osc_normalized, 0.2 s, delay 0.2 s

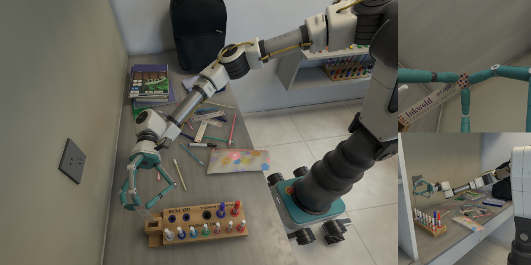R 739 90 225, 15 99 5, 89 -16 43, 20, tips 0 -17 168, 12 7 166, -14 10 167. Base. Camera 622 250 697, -12 -60 -79, -97 23 -3

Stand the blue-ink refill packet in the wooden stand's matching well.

[0.003, 0.006, -0.025, 0.000, 0.000, 0.000, 0.95, 0.000, 0.000, 0.000, 0.000, 0.000, 0.000, 0.000, 0.000, 0.000, 0.000, 0.000, 0.000]
